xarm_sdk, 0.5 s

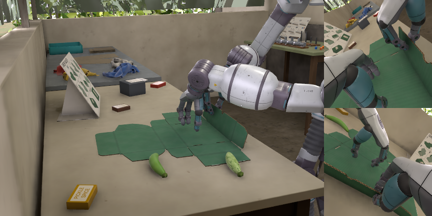R 494 -162 840, 6 0 -100, 99 -12 6, 0, tips 21 43 152, 29 62 153, 6 63 153. L 622 -88 824, 0 -2 -100, -10 99 -2, 62, tips 22 -17 153, 30 -99 155, 6 -99 154. Base. Camera 1155 1159 1285, -30 -91 -28, -95 32 -3
right.set_servo_cartesian([493.5, -162.3, 840.0, 176.8, -0.4, 83.0])
right.set_gripper_position(0)
right.move_thumb(21.3, 43.4, 151.9)
right.move_index(28.6, 61.7, 153.4)
right.move_middle(5.7, 63.1, 152.9)
left.set_servo_cartesian([621.7, -88.5, 824.2, -179.0, 0.0, -174.3])
left.set_gripper_position(439)
left.move_thumb(21.7, -17.0, 153.1)
left.move_index(29.6, -98.9, 154.6)
left.move_middle(5.8, -98.9, 154.2)
base.move(0.0, 0.0, 0.0)

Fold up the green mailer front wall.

right.set_servo_cartesian([490.4, -161.7, 840.0, 176.9, -0.3, 83.0])
right.move_thumb(23.6, 63.8, 145.2)
right.move_index(28.5, 46.8, 147.5)
right.move_middle(6.9, 56.3, 150.2)
left.set_servo_cartesian([621.7, -88.5, 822.2, -179.0, -0.1, -174.3])
left.move_thumb(21.5, -17.5, 153.1)
left.move_index(29.5, -98.3, 154.6)
left.move_middle(5.9, -99.5, 154.5)
base.move(0.1, 0.0, 0.0)
